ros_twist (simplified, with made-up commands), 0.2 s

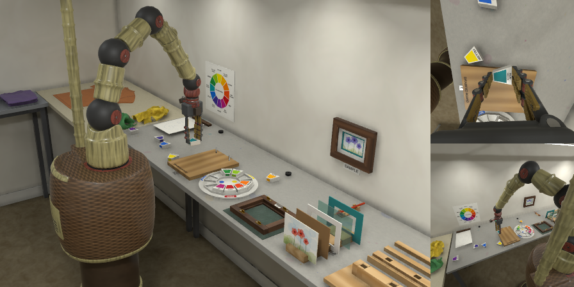R 515 298 923, 0 1 -100, 97 26 1, 47. Base. Camera -385 -1808 1846, 40 83 -38, 90 -44 0

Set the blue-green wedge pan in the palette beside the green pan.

twist: {linear: {x: 0.012, y: -0.267, z: 0.000}, angular: {x: -0.01, y: -0.02, z: 1.29}}
gripper: {position: 0.041}
cmd_vel: {linear: {x: 0.000, y: 0.000}, angular: {z: 0.00}}
